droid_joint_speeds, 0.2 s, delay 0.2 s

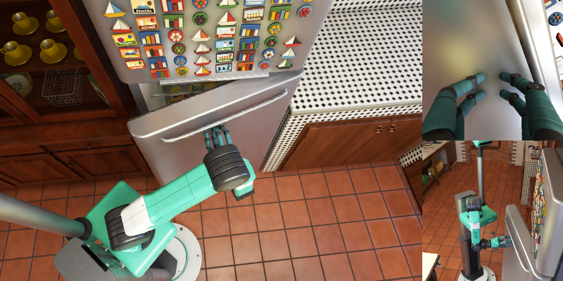R joints 30 50 123 87 90 -147, 518 22 1144, 45 89 0, 38 -19 90, 25, tips 18 -21 146, 18 20 146, -18 21 147, -18 -21 146. Torso joints 925. Camera 125 -284 2117, 33 27 -90, 63 -78 0

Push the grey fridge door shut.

[-0.50, -0.04, 0.23, 0.83, -0.01, -0.20, 0.79, 0.000, 0.000, 0.000, 0.000, 0.000, 0.000, 0.000, 0.000, 0.000, 0.000, 0.000, 0.000, 0.000]
